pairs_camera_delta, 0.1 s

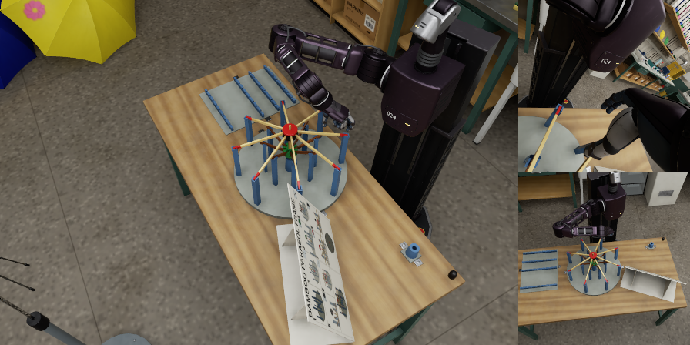R 256 -154 1359, 5 58 82, 98 14 -16, 63, tips 12 1 105, 20 77 106, 5 77 105, -9 34 55, -18 33 50. Base. Camera 1310, -6 -58 -81

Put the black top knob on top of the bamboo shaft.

position x=+1 y=+0 z=-1 rotation rx=+0.0 ry=-0.1 rz=+0.1 grip=+1 thumb thumb_x=+0 thumb_y=+0 thumb_z=+0 index index_x=+0 index_y=+1 index_z=+0 middle middle_x=+0 middle_y=+1 middle_z=+0 ring ring_x=+0 ring_y=+0 ring_z=+0 little little_x=+0 little_y=+0 little_z=-1 | base forward=-38 left=+46 turn_left=+1.8
